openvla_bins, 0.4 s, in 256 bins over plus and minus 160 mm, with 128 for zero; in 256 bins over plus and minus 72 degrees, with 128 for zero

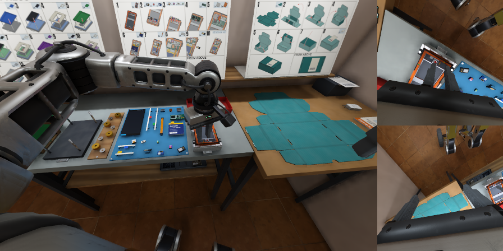R 317 43 182, 0 71 71, -97 -18 18, 110. L 52 34 456, 5 70 71, -92 31 -24, 22. Base. Head 15 45. Camera 405, 0 -71 -71

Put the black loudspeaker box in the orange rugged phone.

128 128 128 128 128 128 255 108 131 123 126 89 91 50 128 128 128 128 128
